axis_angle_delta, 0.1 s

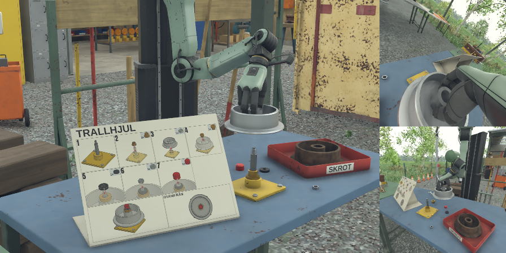R 454 159 208, -1 0 -100, 71 -71 -1, 42, tips 21 25 148, 32 85 150, 7 85 150, -13 52 67. Base. Camera 2029 -529 614, -93 27 -25, 28 96 0

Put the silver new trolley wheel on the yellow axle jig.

position: 3.8 -1.4 1.5; rotation: 0.00 -0.10 0.99 5.1; gripper: 2.7; thumb: 0.3 3.9 -1.3; index: -0.3 -2.1 -0.6; middle: 0.0 -1.9 -0.7; ring: 0.0 0.0 0.0
base: 0.0 0.0 0.0
